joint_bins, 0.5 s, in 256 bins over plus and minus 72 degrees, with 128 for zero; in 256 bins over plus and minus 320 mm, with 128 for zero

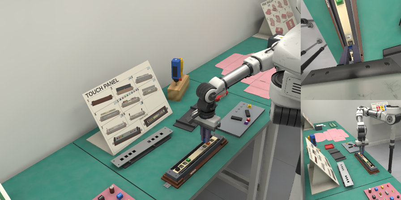R joints 68 97 -102 140 -95 77 -18, 550 0 76, 0 0 -100, 100 -1 0, 12. Torso joints 667. Base. Camera -48 893 919, 61 -60 -52, -73 -69 -6

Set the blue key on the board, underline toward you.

126 127 126 128 125 127 130 0 128 128 128 128
